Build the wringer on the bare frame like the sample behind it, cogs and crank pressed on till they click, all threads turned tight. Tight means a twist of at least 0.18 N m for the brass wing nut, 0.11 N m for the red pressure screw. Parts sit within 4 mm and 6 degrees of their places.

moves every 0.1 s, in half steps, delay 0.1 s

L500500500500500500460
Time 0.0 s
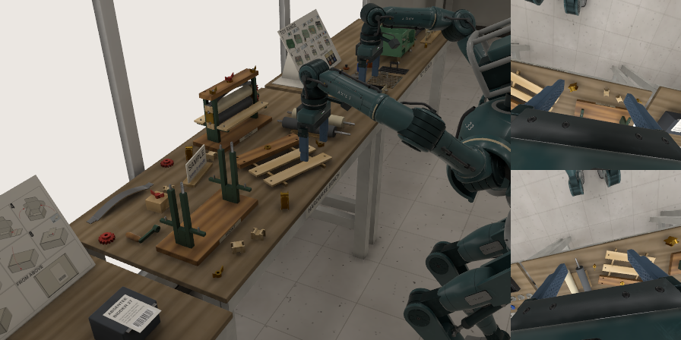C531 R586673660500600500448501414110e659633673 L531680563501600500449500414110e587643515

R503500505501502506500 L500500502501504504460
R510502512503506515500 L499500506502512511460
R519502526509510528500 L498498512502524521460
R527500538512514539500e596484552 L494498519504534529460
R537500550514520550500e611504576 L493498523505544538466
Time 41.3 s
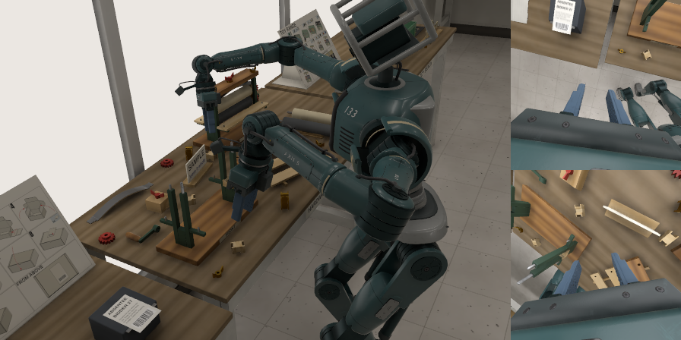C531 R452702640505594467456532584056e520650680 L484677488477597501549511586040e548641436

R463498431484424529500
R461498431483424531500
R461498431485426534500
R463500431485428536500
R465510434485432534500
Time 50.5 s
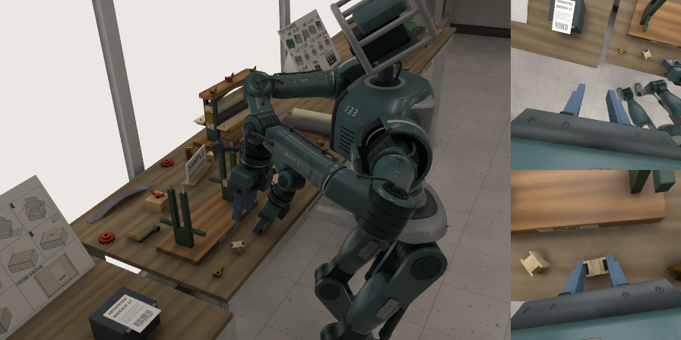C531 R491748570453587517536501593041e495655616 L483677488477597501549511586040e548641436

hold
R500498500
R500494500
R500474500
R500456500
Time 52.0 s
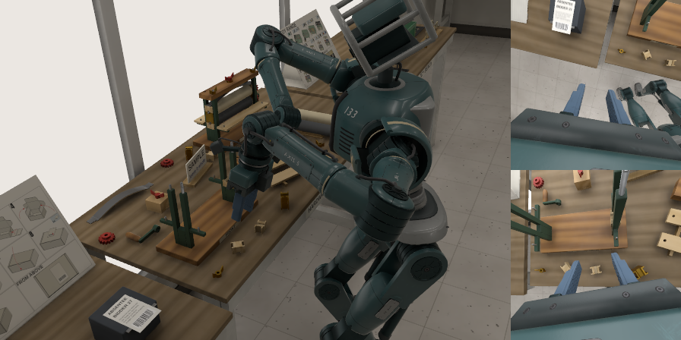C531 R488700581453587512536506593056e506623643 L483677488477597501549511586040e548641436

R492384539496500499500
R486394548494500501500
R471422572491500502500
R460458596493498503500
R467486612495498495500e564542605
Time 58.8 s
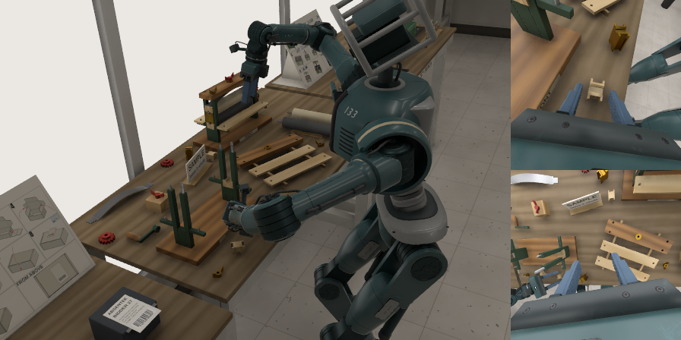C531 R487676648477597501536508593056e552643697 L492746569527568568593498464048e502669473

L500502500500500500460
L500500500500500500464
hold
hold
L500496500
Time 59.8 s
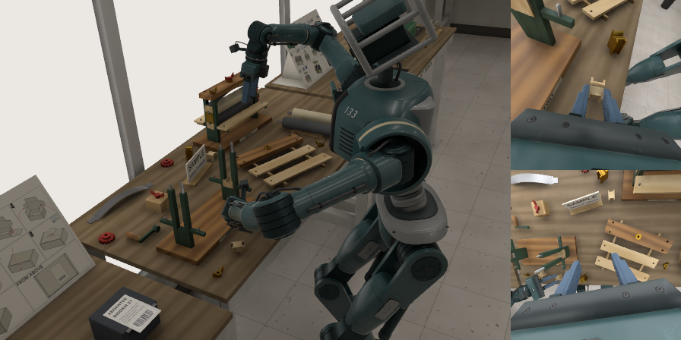C531 R487676648477597501536508593056e552643697 L492740569527568568593499464025e502665471

hold
hold
hold
L496486499502506509500
L493466496503514517500
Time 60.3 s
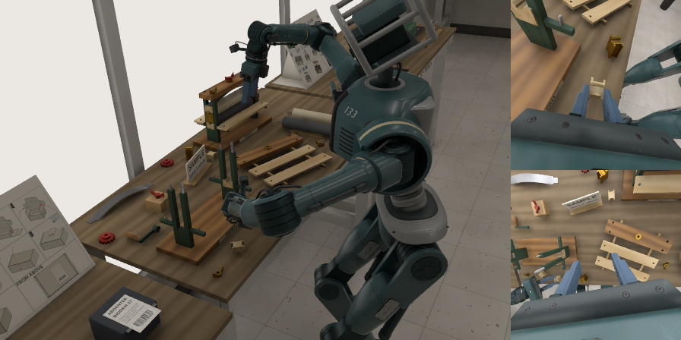C531 R487676648477597501536508593056e552643697 L491737569527568568593501463025e503664471

L489444496505522527500
L485426495505530536500e506450489
L479404494507538546500e511440486
L475388493507544555500e516442483
L473382490508546559500e520450480
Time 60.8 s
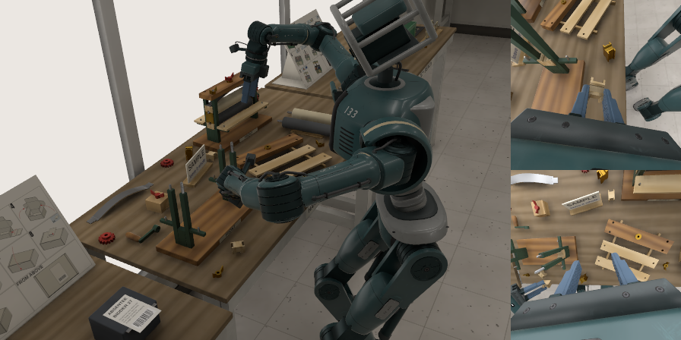C531 R487676648477597501537508593056e552643697 L486715567520574565570536438025e505650467

L471378492510548561500e522450480
L473378492510550561500
L473382492508550561500
L471404492506550560500
L471432492504552562500
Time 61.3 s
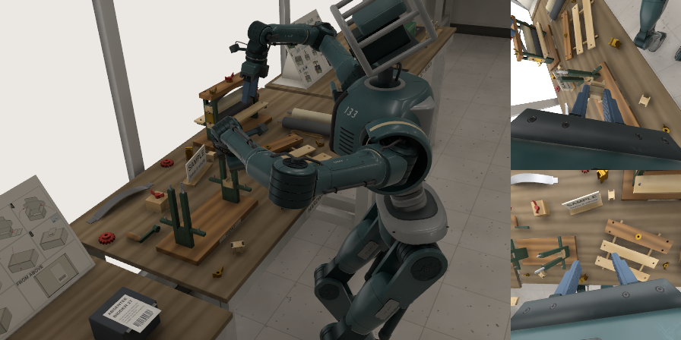C531 R487676648477597501536508593056e552643697 L478683565505576565504565424025e511641463

L469464492501552564500e505496495
L469490492497552565500
L469500492493554566500
L471502492489554563500
L471500490487554563500
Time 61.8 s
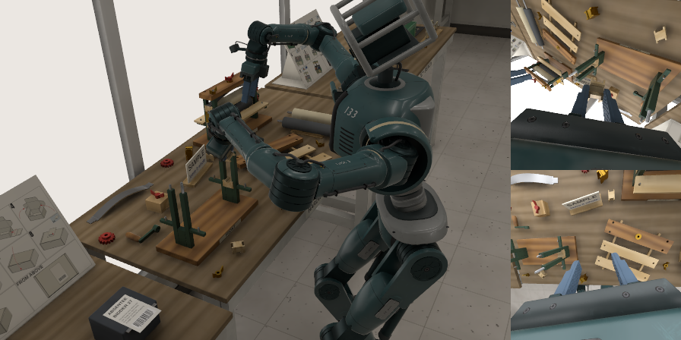C531 R487676648477597501536508593056e552643697 L470679562491577563433542439025e511642462

L471500490485554562500e500502498
L469500490483554562500e500500500
L469500490481554562500e500502500
L471502490478554559500e500504498
L472500488476554558500e498506502
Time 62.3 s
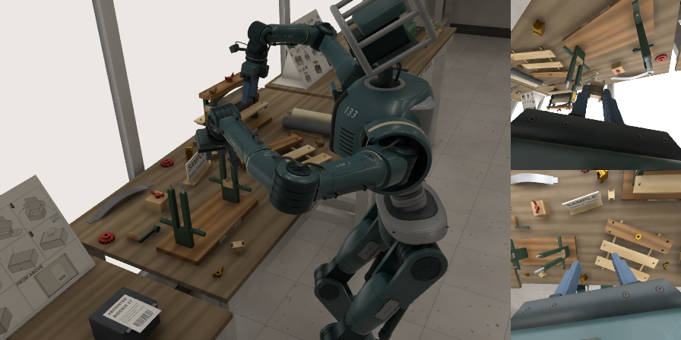C531 R487676648477597501536508593056e552643697 L462679559476578558403484482025e511643462

L471500490474554558500e498504502
L469500490472554558500e500498500
L469500490468554557500
L471498490466552554500
L472500488465552554500
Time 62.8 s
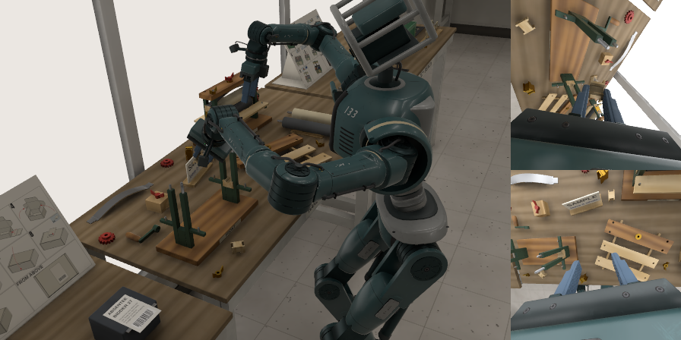C531 R487676648477597501536508593056e552643697 L454679556463577552430440539025e510643462

L472504488461554551500
L472508488457554548500
L472512488456552546500e496490509
L470514488454552548500
L470512488454550548500
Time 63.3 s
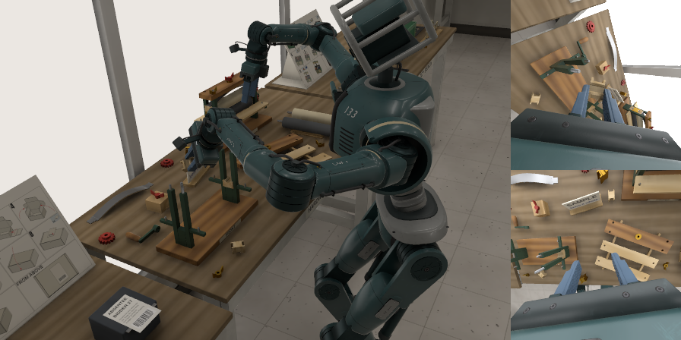C531 R487676648477597501537508593056e552643697 L446681553452576543491447584025e509642464

L472512488454550546500
L473510490456548544500
L477508493462542537500
L481508494467534530500
L487504495477524522500
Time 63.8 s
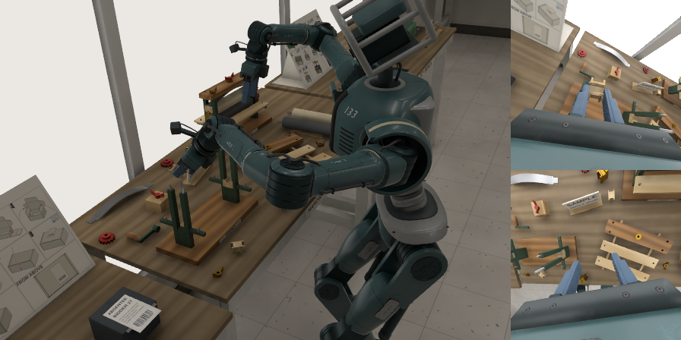C531 R487676648477597501536508593056e552643697 L439684550440571537542489590025e509642465

L493502496487516514500
L495502497492508509500
L498502500497504504500
hold
L500500500500500500500
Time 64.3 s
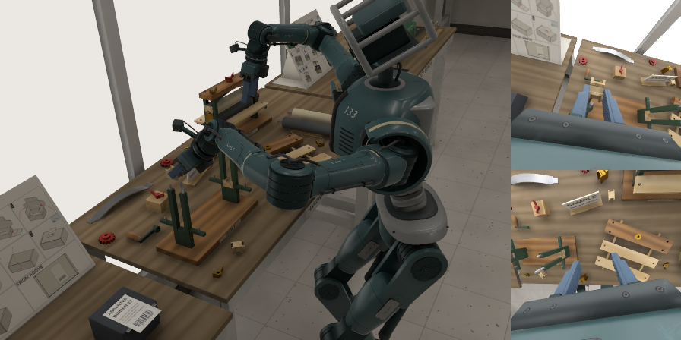C531 R487676648477597501536508593056e552643697 L438685550438569537550499586025e509643464

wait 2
L500518498
L499538496e498510500
L498544498
L500538500
L502526500
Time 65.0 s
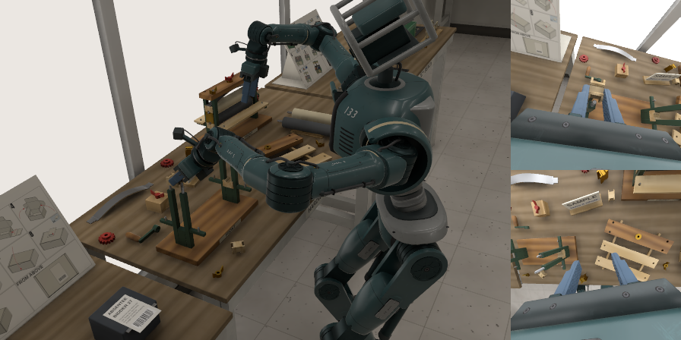C531 R487676648477597501536508593056e552643697 L437691549438569537550499587025e508645464

L500514500
hold
hold
hold
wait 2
L500502500
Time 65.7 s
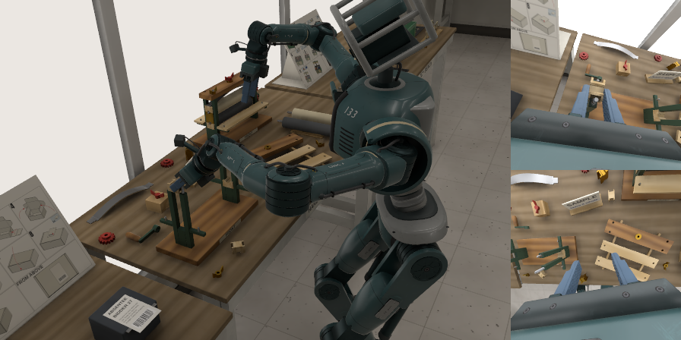C531 R487676648477597501536508593056e552643697 L437695549438569537550499587025e508646464

L502504500
L502506500
L500508500
L500508500
L500508500
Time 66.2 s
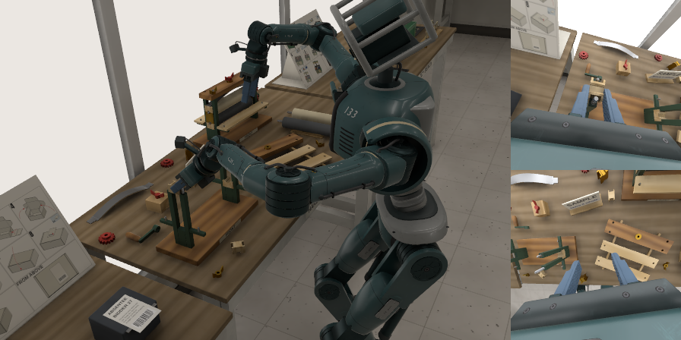C531 R487676648477597501536508593056e552643697 L438696549438569537550498587025e508647464

hold
L500502500
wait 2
L498518500
L498536498
L498548498
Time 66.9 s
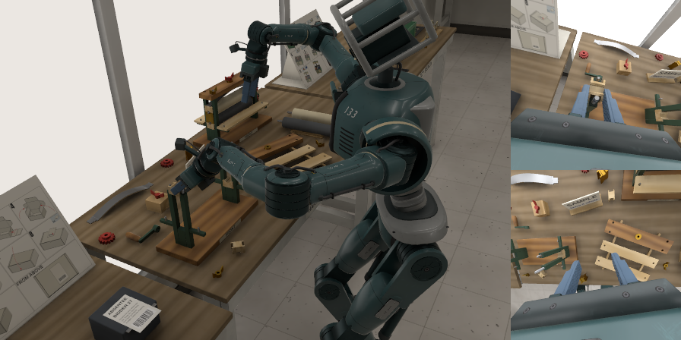C531 R487676648477597501536508593056e552643697 L438700549438569537550499587025e507650464

L498554498
L498558498
L498558498
L498558498
L498558498
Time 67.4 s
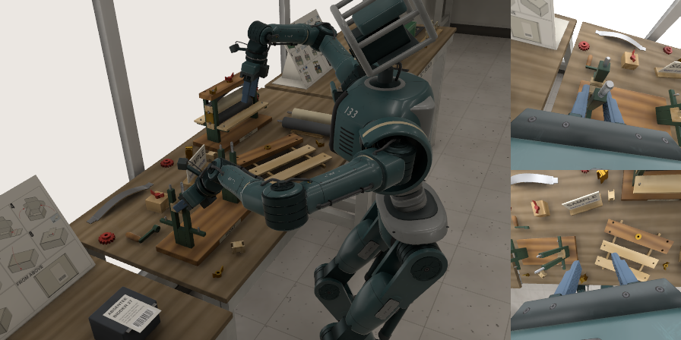C531 R487676648477597501536508593056e552643697 L438715549438569537550499586025e506658465

L498554498
L498544498
L498532498
L498520498
L499514496
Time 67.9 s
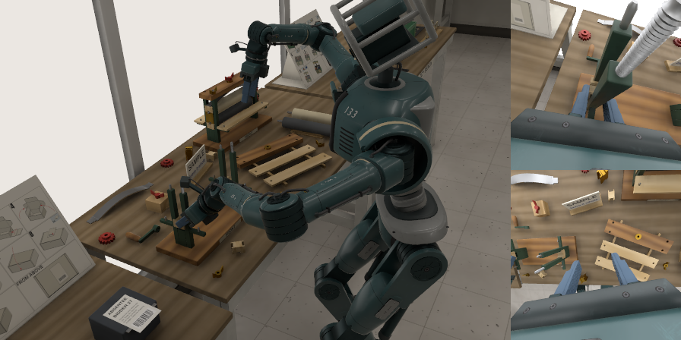C531 R487676648477597501536508593056e552643697 L438726549438569537550499586025e506665466

L498510498
L498506498
hold
hold
L498502498498498500515
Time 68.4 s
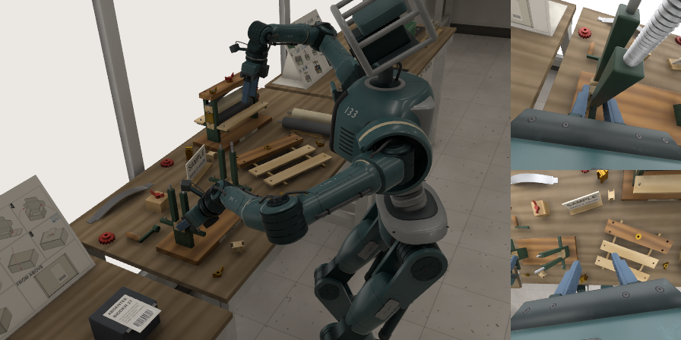C531 R487676648477597501536508593056e552643697 L438728549438569537550499586025e506665466

hold
hold
hold
L509490496
L521478488
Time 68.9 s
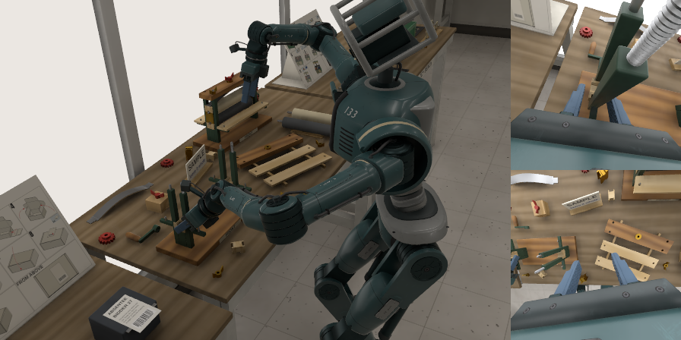C531 R487676648477597501536508593056e552643697 L438728548438569536549499587040e506665466

L535462481
L544452474
L544452474
L533464480
L523474488501498496526
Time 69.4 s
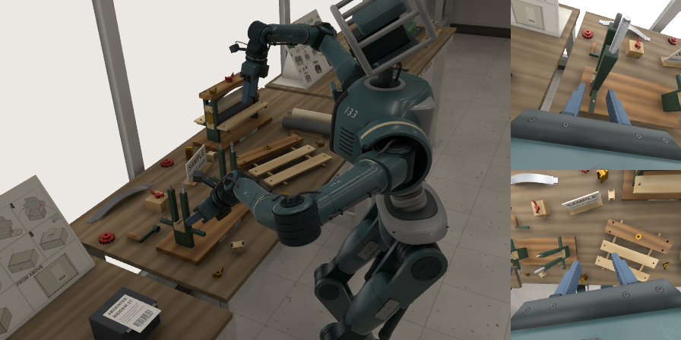C531 R487676648477597501536508593056e552643697 L448716542437569536549499587040e513659457

L516478491504490489500
L517472489508480479500
L523462486510472469500e505462497
L532448482512462460500
L541436480514450452500
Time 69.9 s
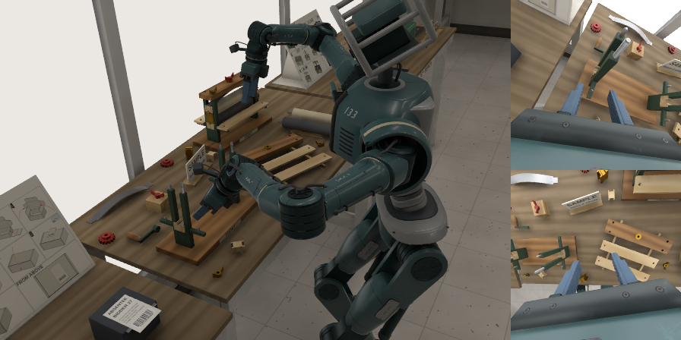C531 R487676648477597501536508593056e552643697 L455707539447580530528483595054e515651455

L546428477513442447500
L548426477508438449500
L543430478503440454500
L539438479500446461500e496456518
L530454484500458471500e499464514
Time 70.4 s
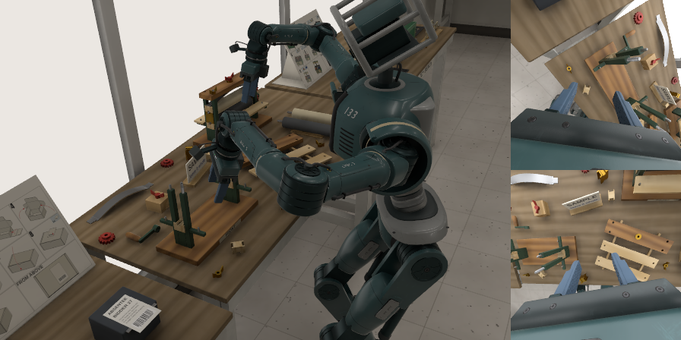C531 R487676648477597501536508593056e552643697 L467687533475596514465477591066e515639459

L520468490500470480500
L511480494498482487500
L505490497499490494500
L502496498
hold
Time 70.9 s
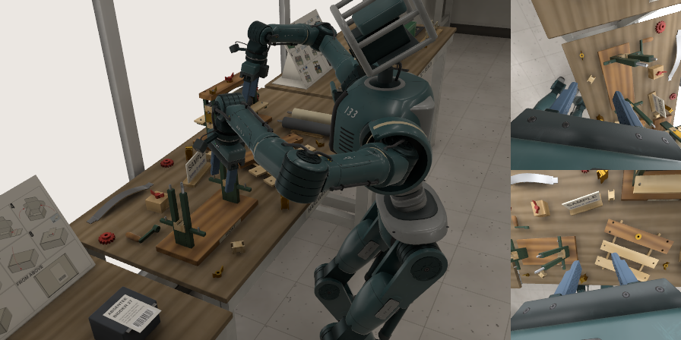C531 R487676648477597501536508593056e552643697 L470682531483598511449482584066e515636460

hold
hold
B499499500
B498494498
B496488495
B493482492
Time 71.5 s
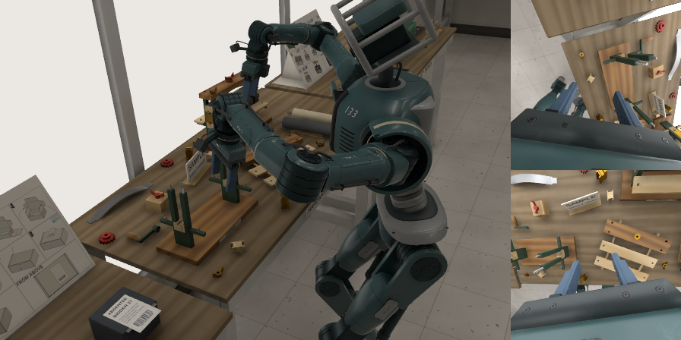C531 R488676651477597501537508593056e554643699 L471682534483598511449482584066e515636463

B491477489
B489473487
B488469486
B487467485
B486466485
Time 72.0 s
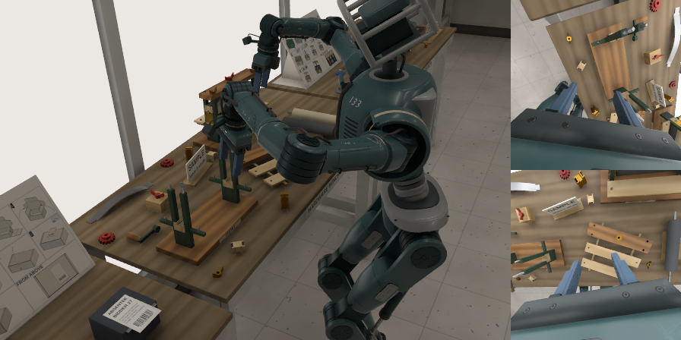C531 R499676671477597502542508591056e567643716 L476682556484598512454482587066e516636482

B486466485
B487468485
B488470486
B490472488
B491476490
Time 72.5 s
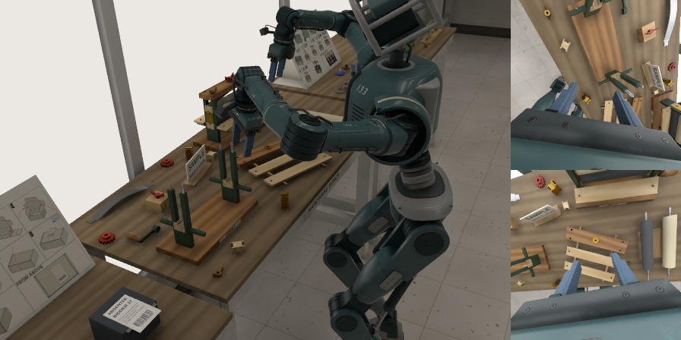C531 R512676693477597504546508588056e583643734 L483682579485598512458482589066e519636503

B493482492
B495489494
B498494497
B499497499
B499494497
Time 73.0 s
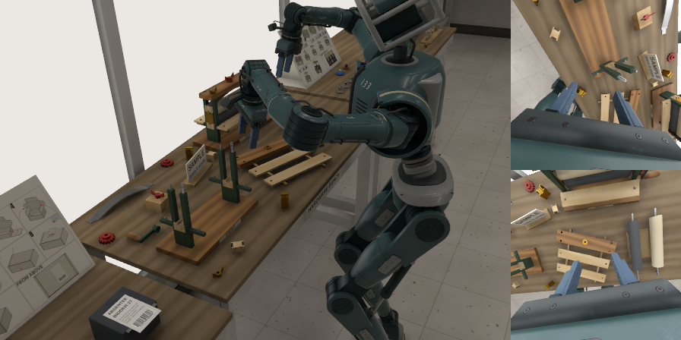C531 R517676700477597504548508587056e589643740 L486682586485598513460482590066e521636510

B497488495
B495482492
B494476490
B493472488
B492469487
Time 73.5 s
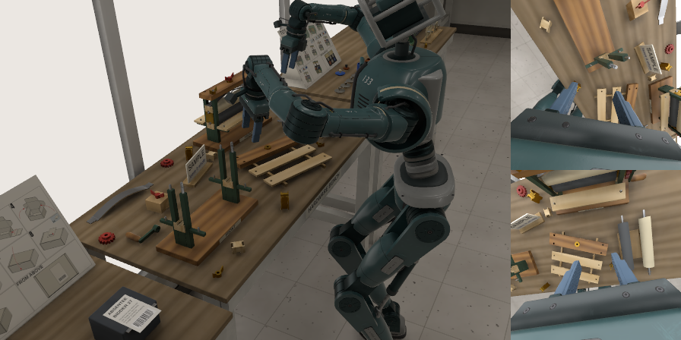C531 R524676712477597505551508586056e597643750 L489682600485598513463482591066e522636522

B492467485
B492465484
B491465485
B491466486
B492469486
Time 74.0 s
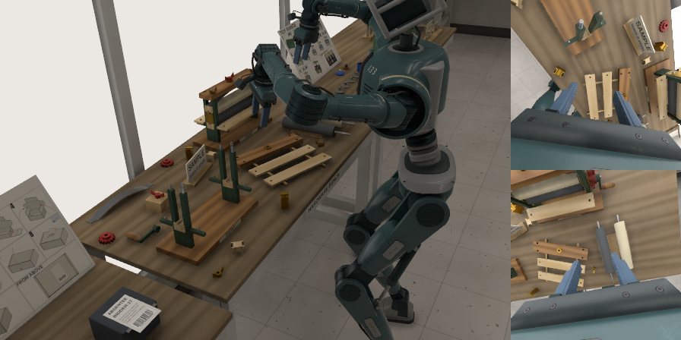C531 R538676735477597506556508583056e613643768 L497682624486598514468482593066e525636545

B493471487
B494475489
B495481492
B496486494
B498492496
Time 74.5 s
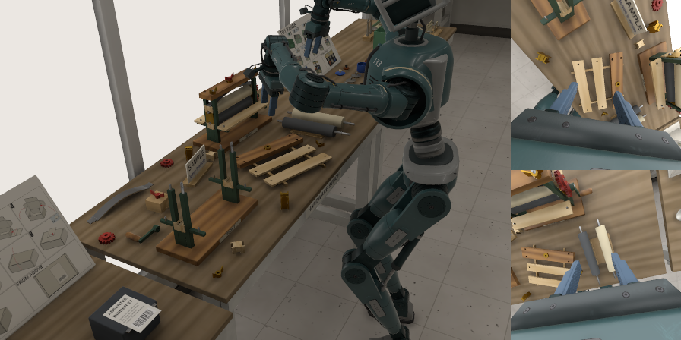C531 R549676749478597507559508581056e624643779 L503682640486598514472482594066e528636560

hold
hold
hold
L500500500
hold
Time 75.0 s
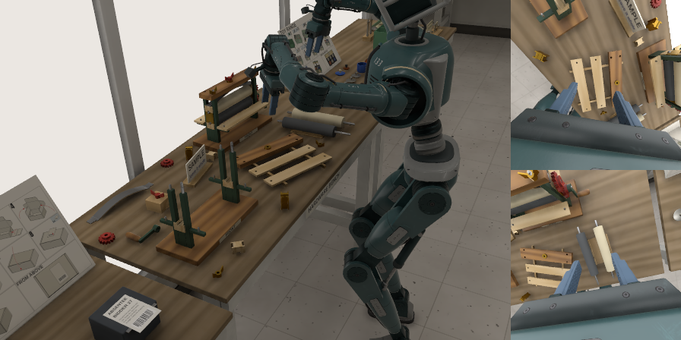C531 R549676749478597507559508580056e625643780 L503682641487598515472482594066e528636561

hold
hold
L503524496498496498500
L506550493497490493500
L508578491496484491500
L510596490494478489500
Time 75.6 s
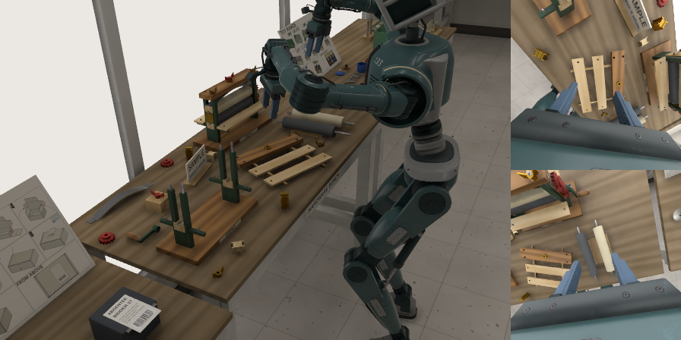C531 R549676750478597507559508580056e625643780 L504690640489599512467485593066e527640561

L513608486492476488500e489534506
L513612486492476488500e487536512
L513608486492476490500e487540514
L511602488492478490500e489538512
L508578489493484493500
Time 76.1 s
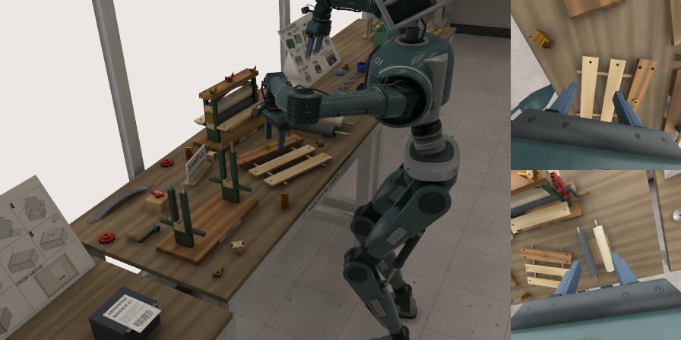C531 R549676750478597507559508580056e625643780 L508719637498600503446496584066e523650564

L506548493497490495500
L505528497498494498500
L502514498498496500500
hold
hold
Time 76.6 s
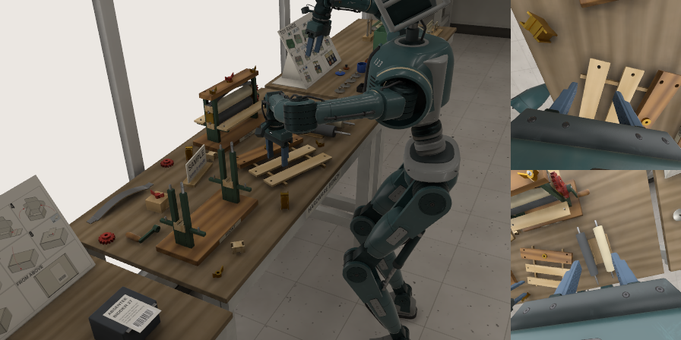C531 R549676750478597507559508580056e625644780 L509730635501600500439501579066e522654565

hold
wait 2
L520510514
L541520531
L553528541
L562532547500500498500
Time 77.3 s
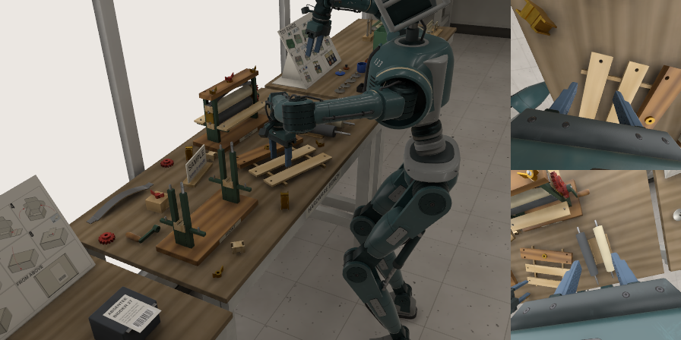C531 R549676750478597507559508580056e625644780 L514732640501600500439501579066e520656570

L560534545
L552532537
L534532523
L516534511e496514518
L505534505e498512510
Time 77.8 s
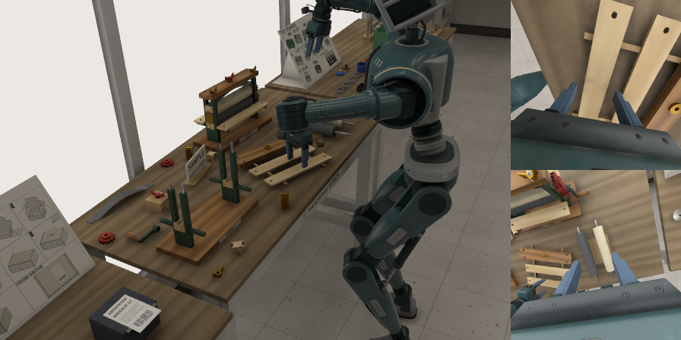C531 R549676750478597507559508580056e625643780 L527741649502600500439501579066e518661580

L500532502e499514504
L498524500
L500516500500500500460
L500506500500500500460
L500502500500500500460
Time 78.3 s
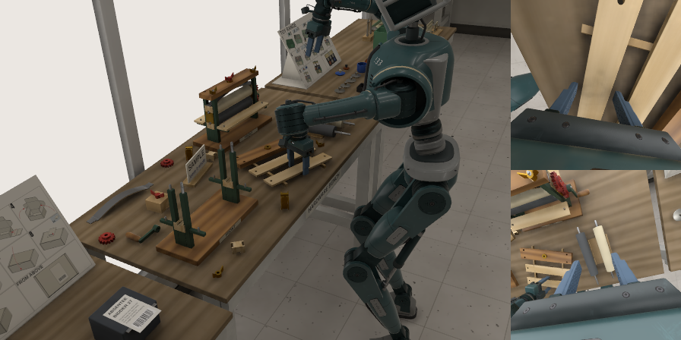C531 R549676750478597507559508580056e625643780 L528748650502600500439501579057e518664581

L500500500500500500460
L500500500500500500490
L500500500500500500490
L500496500500500500490
L500482500
L500466500
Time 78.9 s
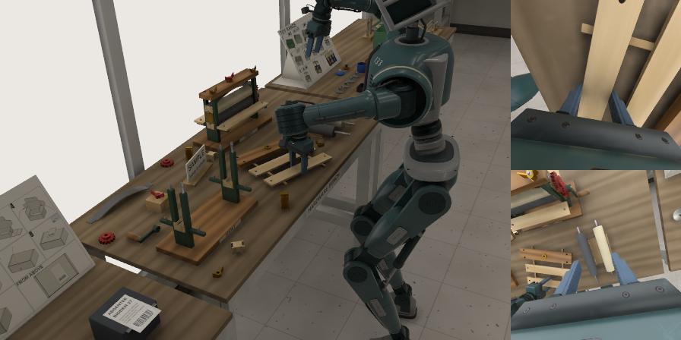C531 R549676750478597507559508580056e625643780 L528747649502600500439502579047e518663581

L500462500
L500468500
L500482500
L500494500
hold
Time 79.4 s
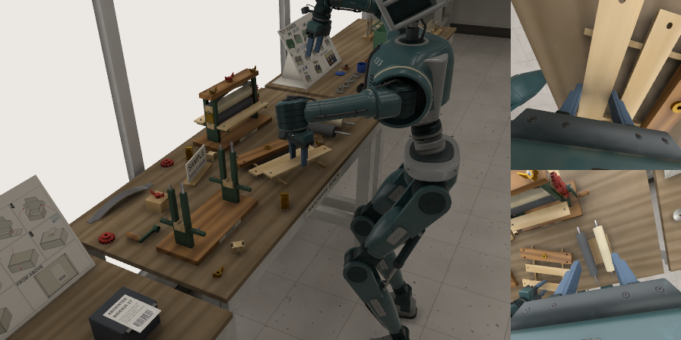C531 R549676750478597507559508580056e625643780 L528740650502600500439501579047e518660579

hold
L492474488502500502500
L484444476503498505500
L478416467505496507500e516448450
L472396458504494509500
L469386453504494509500
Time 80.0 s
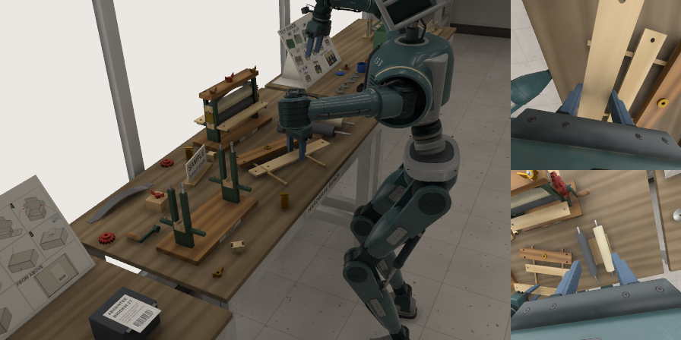C531 R549676750478597507559508580056e625644780 L524726644497600503438496578047e522650568

L469384453502494509500
L467382452502492509500
L465386450504492509500e541458441
L458404434502492509500
L449424418500490508500
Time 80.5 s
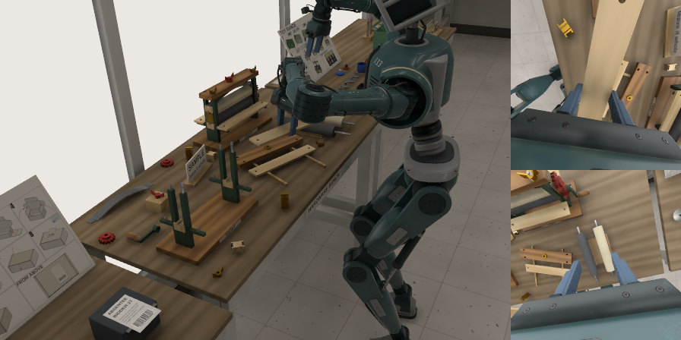C531 R549676750478597507559508580056e625643780 L515697632490599506434489574047e530641554

L438456402499488504500
L434482393498486502500
L431496388496484501500e543520452
L433502390494486501500e537518461
L433506390496486501500e531520468
